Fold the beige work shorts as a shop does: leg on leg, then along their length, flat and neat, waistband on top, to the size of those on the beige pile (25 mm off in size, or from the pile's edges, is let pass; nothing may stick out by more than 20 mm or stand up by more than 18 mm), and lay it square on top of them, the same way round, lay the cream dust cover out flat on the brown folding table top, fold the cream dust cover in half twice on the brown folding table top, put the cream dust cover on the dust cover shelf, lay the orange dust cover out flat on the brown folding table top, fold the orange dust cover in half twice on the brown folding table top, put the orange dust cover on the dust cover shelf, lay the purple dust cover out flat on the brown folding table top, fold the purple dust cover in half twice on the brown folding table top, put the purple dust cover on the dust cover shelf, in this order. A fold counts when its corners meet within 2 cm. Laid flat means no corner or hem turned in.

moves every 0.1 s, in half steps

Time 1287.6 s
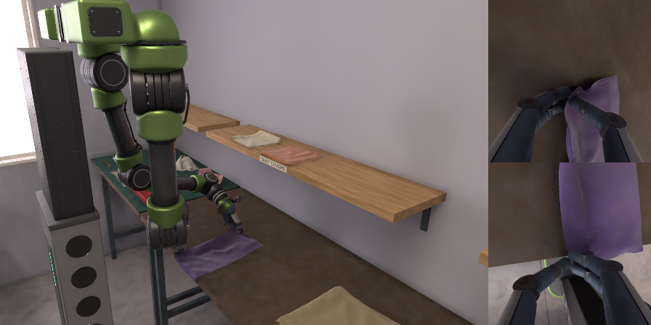C520 R433706567530595492553476419000t500494643i512506645m488509645e446631475 L491705605540591487552466422000t500507644i512493646m488488645e399630572

hold
R502500499 L500498497
hold
hold
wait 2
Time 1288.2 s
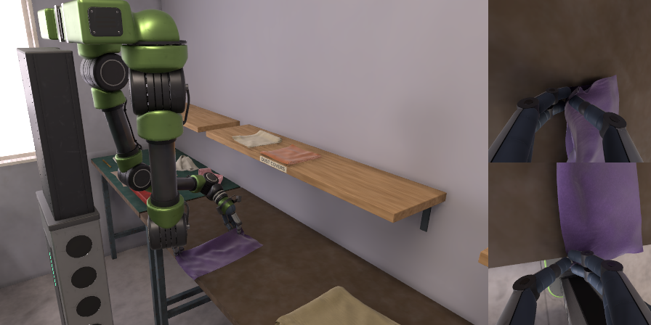C520 R433706567530595492553476419000t500494643i512506645m488509645e446631475 L491705605540591487552466422000t500507644i512493646m488488645e399630572

hold
R499496498 Li500504498m500501500
R497496500503500500500t500497501i500503501m500503501 L498496501t500502500i500499499m500498500
R496494501504500502500t500489502i500511501m500509501 L497496502t500512501i500489500m500491501
R496496501505500504500t500483502i500516501m500513501 L497494502t500518502i500482501m500487502
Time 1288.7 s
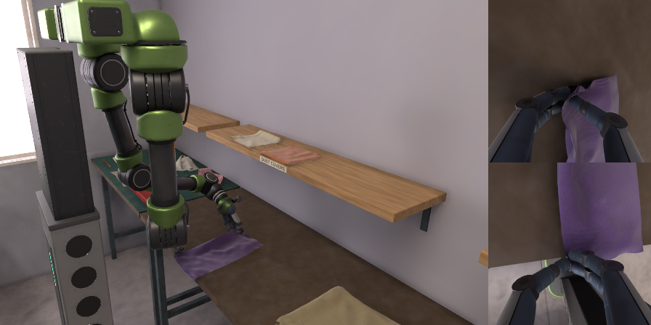C520 R433705567530595493553477419004t500490644i512509646m488512646e446631474 L491705605540591487552466422005t500510644i512491646m488486645e399630572

R497494502505500504500i500514501m500511501 L497494502t500516501i500483501m500489501
R497494502505500504500 L495494504
R495490506508500504500 L493492507t500504500
R493488507510500507500 L490488510
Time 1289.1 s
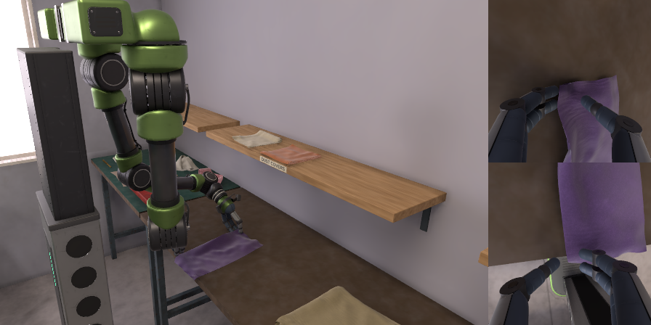C520 R433705568528596495554481418029t500477645i512522647m488522646e446631473 L490704606540591487552466422034t500526645i512475647m488475647e399630572

R491484511513500508500 L489484513
R491482511514500509500 L489482513
R491476509513500508500 L493474510504502502500
R495468506513500508500 L495466506505502504500
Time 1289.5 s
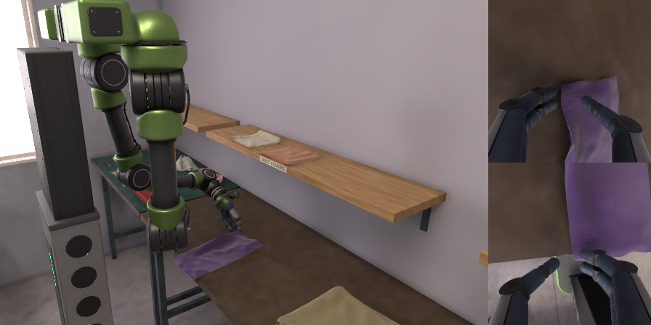C520 R431702570523597502555489417030t500476645i512523647m488522646e447631471 L489702608540591487552466422035t500526645i512474647m488475647e399630572

R497462502512500506500 L496460501506500505500
R502458496510500507500 L498458497508500504500
R522460472509500506500 L501460482511498505500
R543462444510500503500 L509462464514498502500
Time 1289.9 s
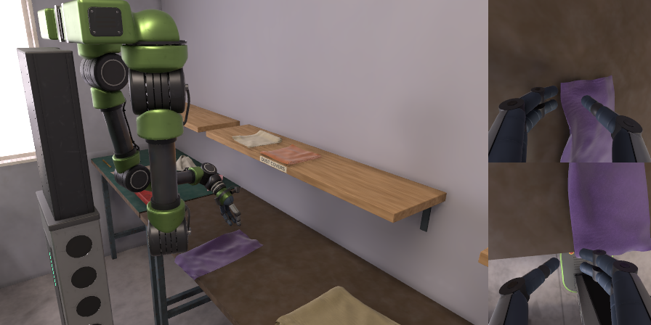C520 R432696570520598508555496417030t500476645i512523647m488522646e448631466 L488696608537592491553471420035t500526645i512474647m488475647e397630569

R561466421510500503500 L512464449517498500500
R571466411508500501500 L514466441519498499500
R574466407508500501500 L514466438518498497500
R575466409508500501500 L516468437518498497500
